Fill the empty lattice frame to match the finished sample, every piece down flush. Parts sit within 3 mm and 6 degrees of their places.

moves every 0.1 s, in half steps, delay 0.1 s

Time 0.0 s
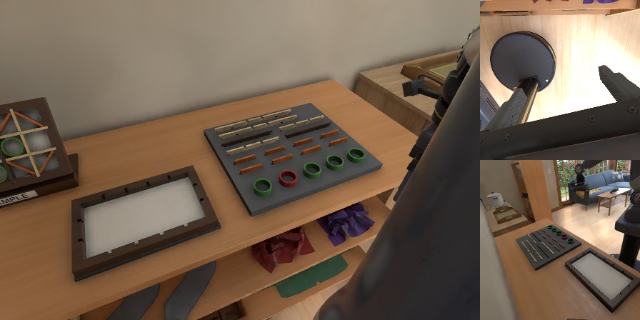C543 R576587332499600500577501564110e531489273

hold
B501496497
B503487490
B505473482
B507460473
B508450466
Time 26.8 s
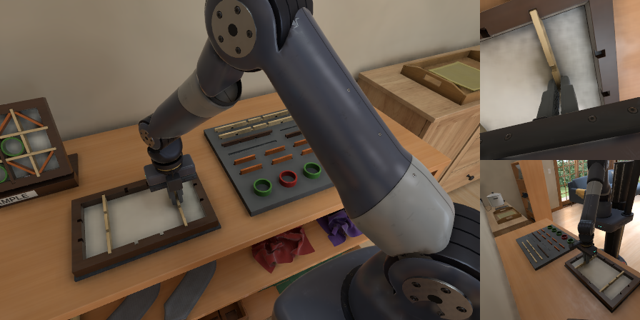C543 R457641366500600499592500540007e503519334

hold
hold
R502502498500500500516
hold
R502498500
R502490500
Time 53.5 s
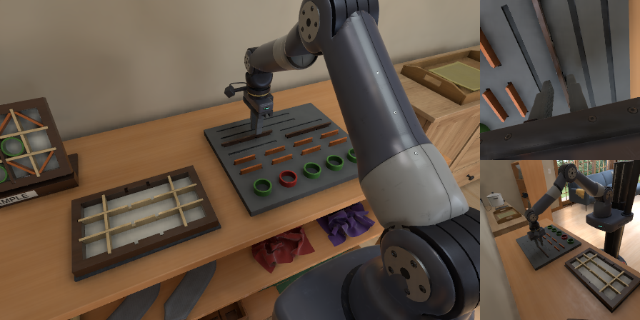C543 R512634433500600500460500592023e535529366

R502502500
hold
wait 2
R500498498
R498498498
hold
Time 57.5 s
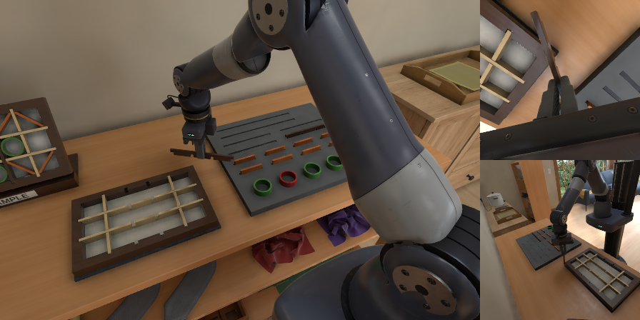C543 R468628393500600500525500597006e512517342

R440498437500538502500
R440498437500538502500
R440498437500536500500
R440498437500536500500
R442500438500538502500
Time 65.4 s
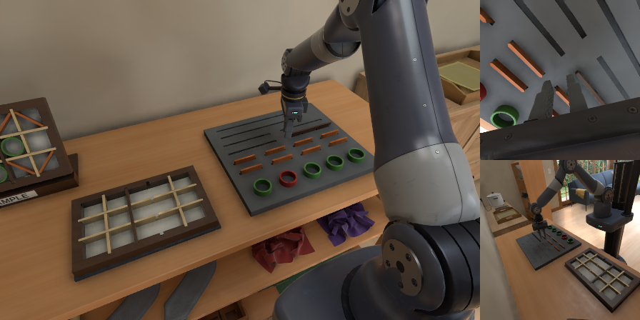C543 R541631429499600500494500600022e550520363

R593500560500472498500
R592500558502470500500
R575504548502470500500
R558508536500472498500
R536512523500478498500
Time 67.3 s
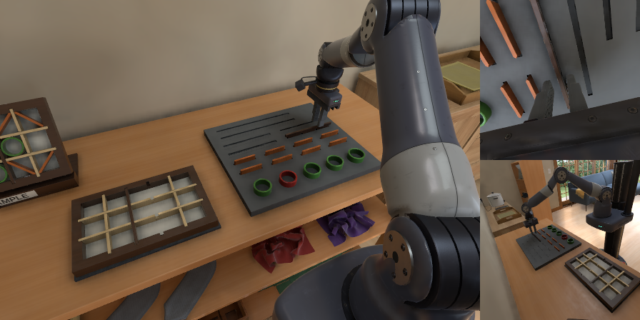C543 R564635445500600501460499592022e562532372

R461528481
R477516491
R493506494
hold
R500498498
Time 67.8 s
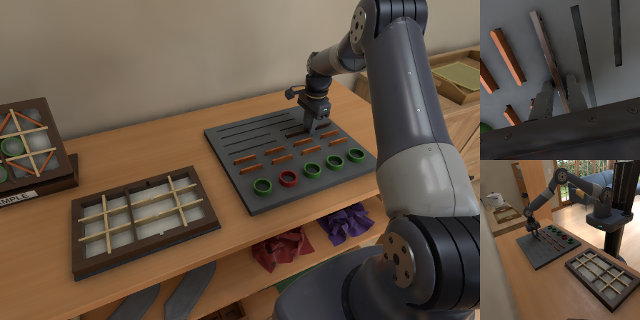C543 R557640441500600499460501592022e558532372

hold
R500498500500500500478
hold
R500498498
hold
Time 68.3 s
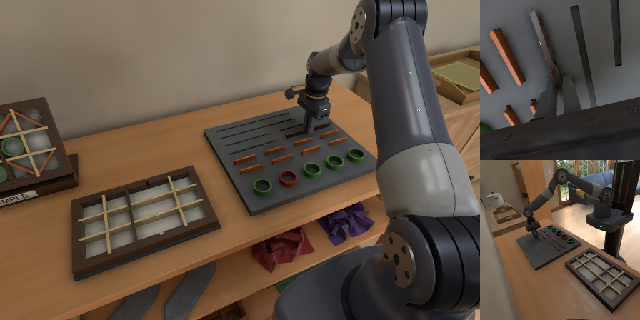C543 R557640442500600499460501592007e558533373

hold
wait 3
R500496498
R500484498
R499470496
R488454489
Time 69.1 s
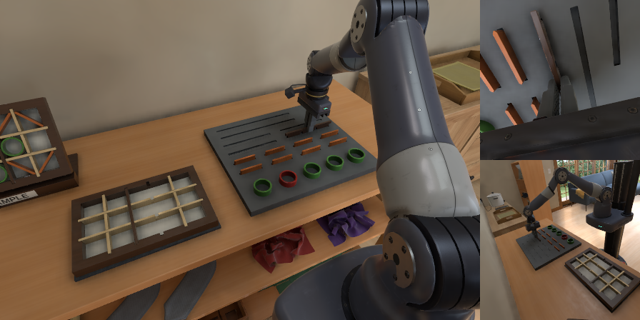C543 R557638442500600499460501592006e558532372

R472448477500502500500
R447456461500510500500
R426470446500518500500
R414484437500526500500
R412494435500530502500
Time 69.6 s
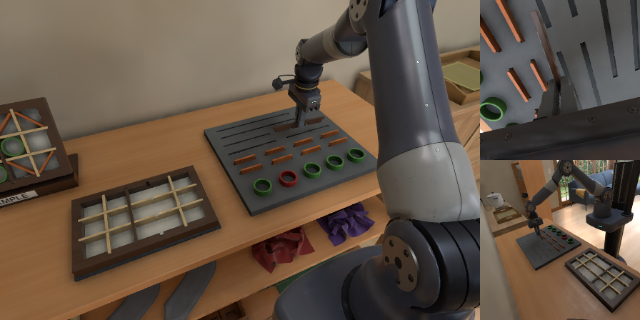C543 R544628432500600500469500595006e553521365

R414498435500532502500
R414498437500534502500
R412498437500536500500
R414500437500534500500
R414498437500534502500
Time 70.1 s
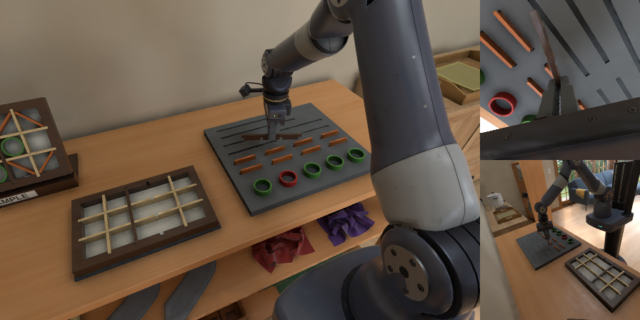C543 R520628415500600500500500600006e541513356

R414498435500534502500
R414498437500534500500
R414500437500534500500
R414498437500534502500
R414498435500534502500
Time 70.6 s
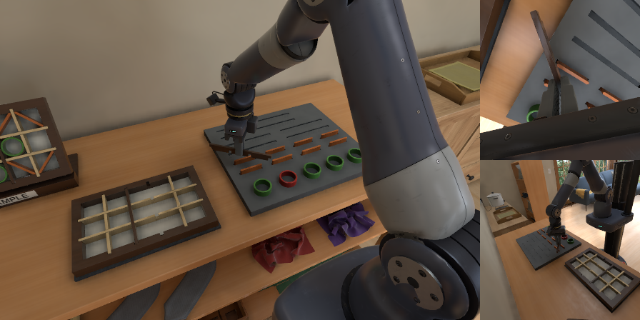C543 R496628398501600500532500595006e529510347

R414498437500534502500
R414498437500536502500
R414498437500536502500
R416498438500534500500
R414498437498534500500
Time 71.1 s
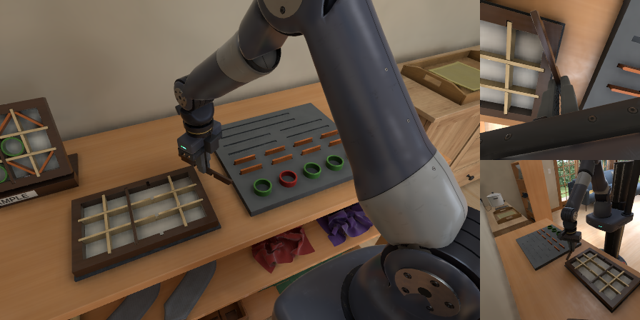C543 R470628379501600500563499578006e514511336

R414500437500534502500
R416504438500534502500
R420506439500534502500
R433516450500534502500
R451524464500534502500
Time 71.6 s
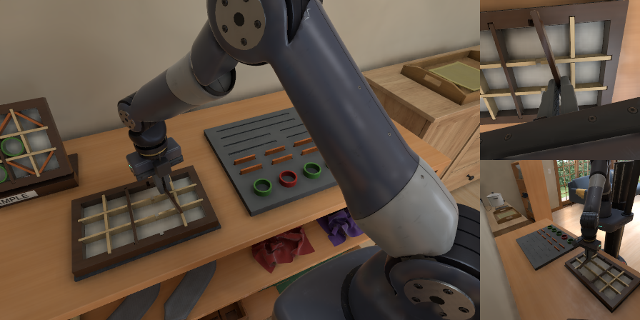C543 R449629364500600500583500556006e504515330

R475526482498528502500
R492522492500520500500
R498512498500510500500
R500506498
hold
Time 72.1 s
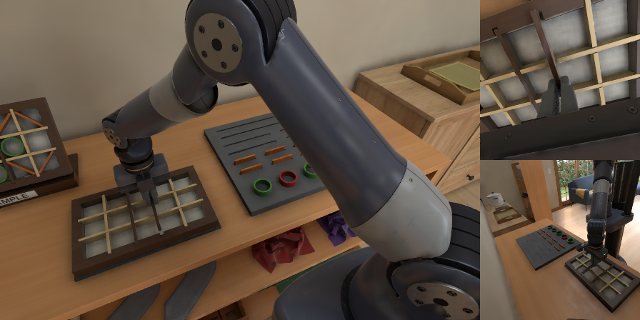C543 R444635361501600499592500539006e498520328

hold
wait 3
R506498499
hold
hold
hold
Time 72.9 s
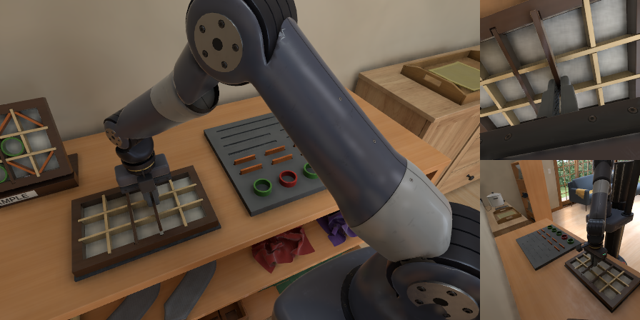C543 R444635361501600499592500540006e499520329

R502500500
R502504500
R500506500
R500508500
R502508500
R504508501
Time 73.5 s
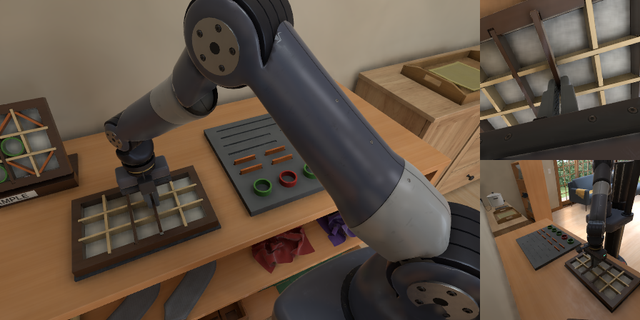C543 R444637361501600499592500540006e498521329

R506508501
R504508501
R502506500
R498502500
R497502497
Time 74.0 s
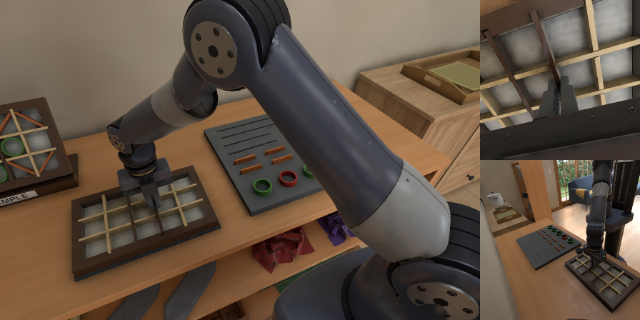C543 R444639361501600499592500540006e497522330

R497502497
hold
R503500497
R506500499
hold
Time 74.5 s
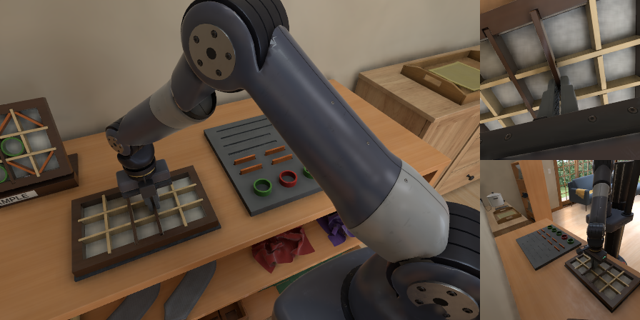C543 R444639361501600499592500540006e497522329

R506500501
R504506501
R502510500
R502510500
R502508500
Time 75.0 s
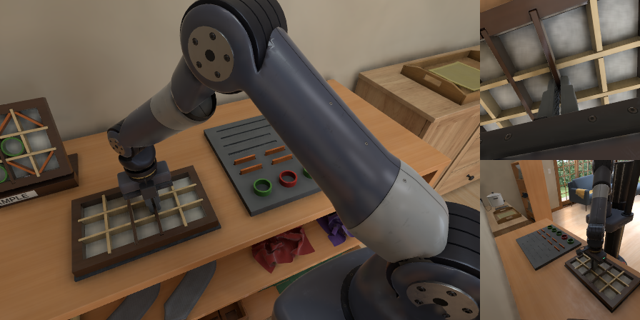C543 R444641361501600499592500540006e496523330

hold
hold
R502502498502500500510
R502500498502500500505
hold
R502490500
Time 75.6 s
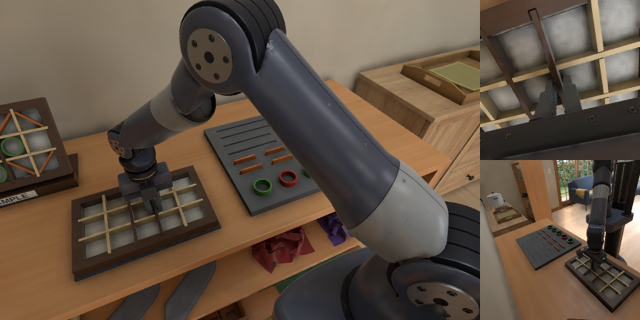C543 R444642361501600499592500540013e496524330

R502470500
R506450501
R520448502500492500500
R536460506500480500500
R549474509500470500500
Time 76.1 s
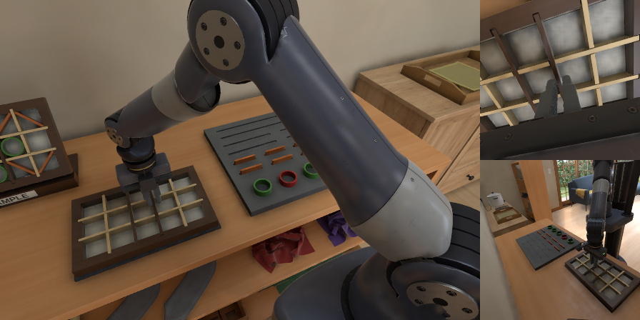C543 R446632361500600500590500544011e502516328

R557486511500466500500
R561492512500464500500
R560494514500464500500
R559498513500462500500
R559500511500462500500
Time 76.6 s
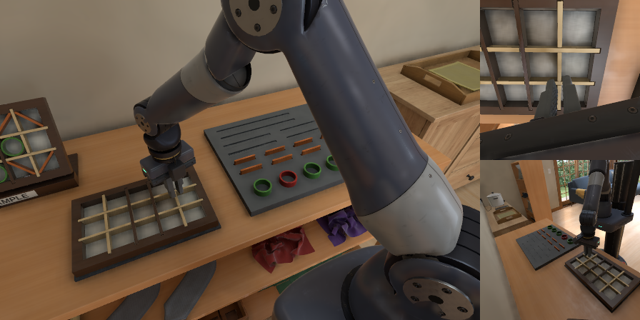C543 R460629364500600500573500568011e509511329

R559498511500464500500
R561498512500464498500
R561498512502462498500
R561500512500462500500
R560498514500462500500
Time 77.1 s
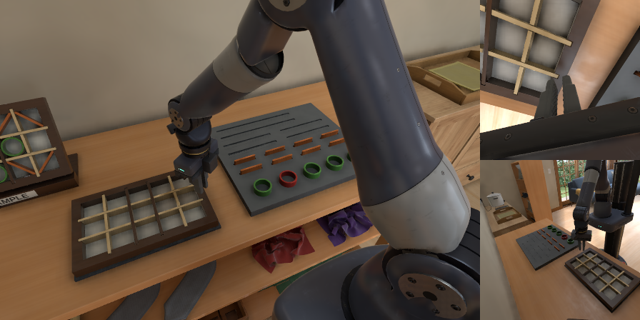C543 R476630368500600500545500589011e517506331

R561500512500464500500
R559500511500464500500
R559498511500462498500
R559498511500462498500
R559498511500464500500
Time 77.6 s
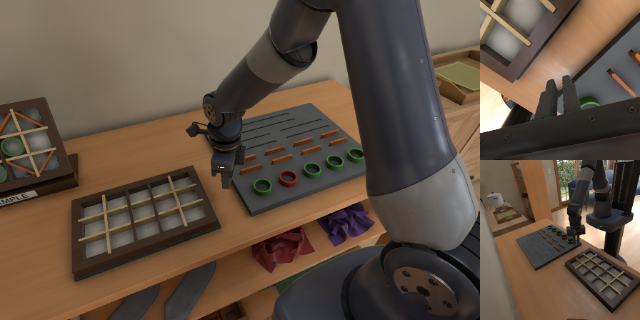C543 R492630371500600500511500599011e525503333

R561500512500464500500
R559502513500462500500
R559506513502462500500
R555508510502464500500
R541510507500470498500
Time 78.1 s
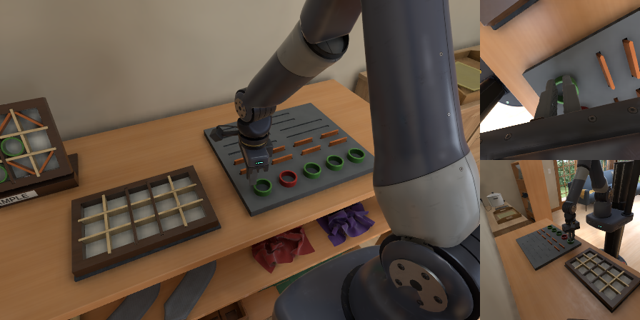C543 R507630375499600500476500597011e533501336

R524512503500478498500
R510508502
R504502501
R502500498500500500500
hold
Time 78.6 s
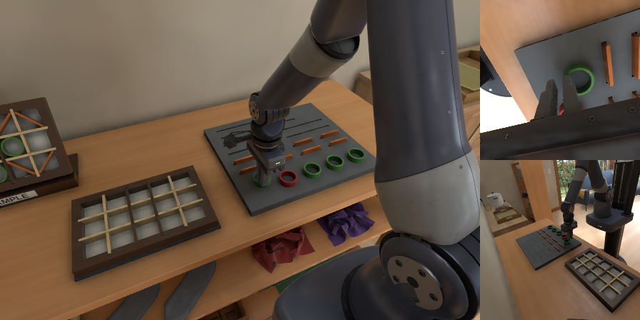C543 R513633376500600500460500592011e535501338

hold
hold
hold
R500498500
hold
R500500500
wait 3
R503490513500500500497
R504484528
R505492534
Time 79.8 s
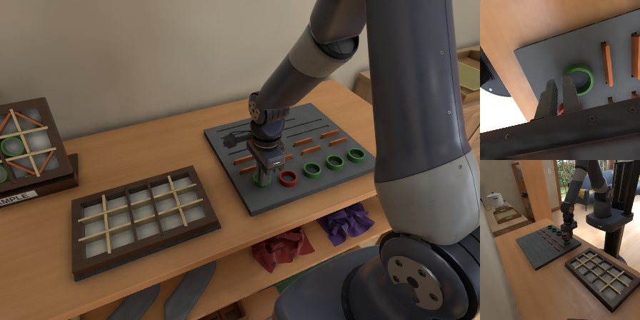C543 R513631378500600500460500592006e535501338

R504504530
R504510519
R503510507
hold
hold
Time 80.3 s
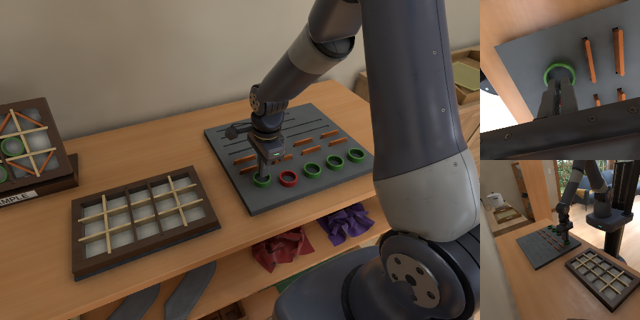C543 R514633384500600500460500592006e535503341

hold
R500520498
R500536498
R500534500
R500518500
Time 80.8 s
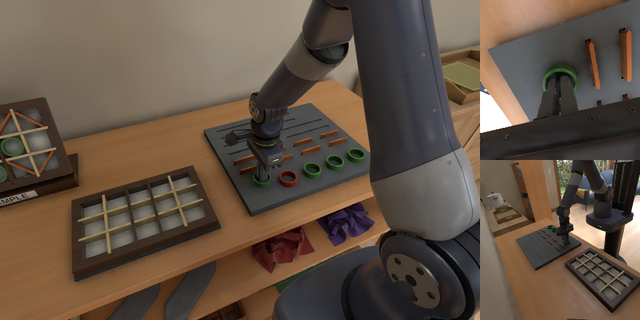C543 R514639384500600500460500592006e533507345

hold
R502500498
hold
hold
R502500500500500500519
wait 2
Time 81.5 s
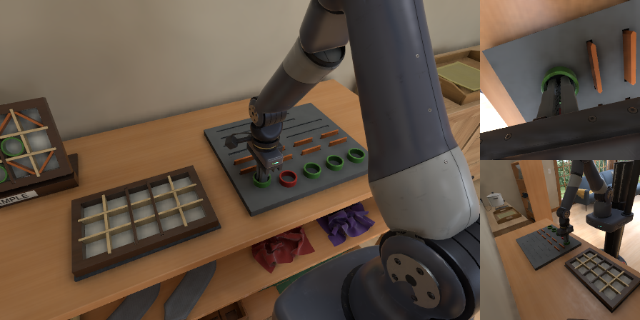C543 R514640384500600500460500592010e533507346

R500498498
hold
hold
hold
R502496498
R502486498
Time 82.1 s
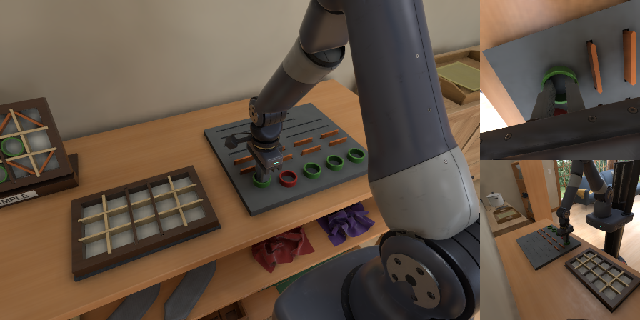C543 R514639383500600500460500592018e533507345

R498472498
R485456495
R468446489
R437454478
R411470467
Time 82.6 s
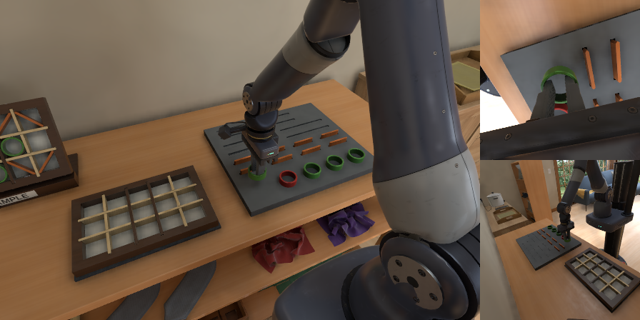C543 R508630382500600500460500592018e534503340

R398486462
R394496462
R395500464
R395498464
R394498462
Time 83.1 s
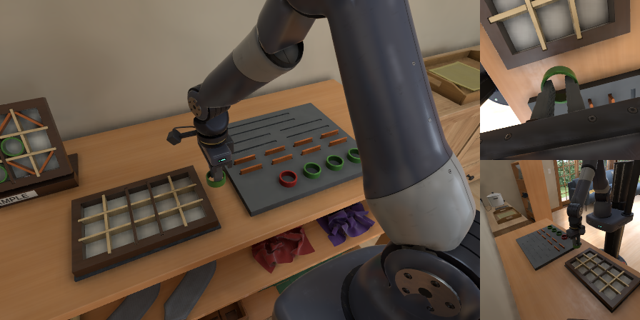C543 R477627371501600500460500592018e518505332

R396498462
R398498462
R397500464
R395500464
R397500464
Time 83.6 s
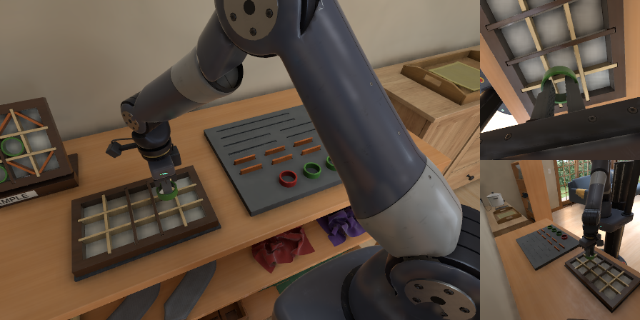C543 R448627361501600500460500592018e503514327

R398504462
R402512463
R422524472
R449532482
R475530492
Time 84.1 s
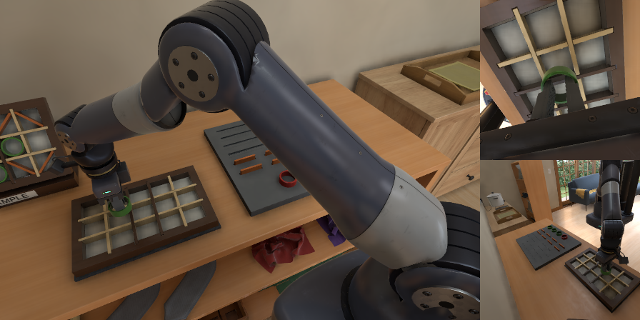C543 R426631353501600500460500592018e492525323

R493522496
R500510498
hold
hold
R502498500
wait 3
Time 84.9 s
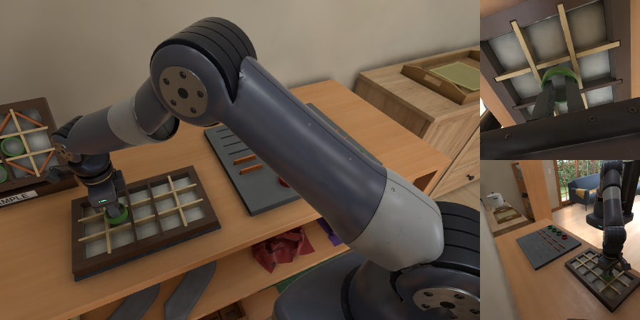C543 R424636352500600500460500592018e488530324

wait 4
R504500501
R504504499
R504508499
R502510498
R502510498
R502510498
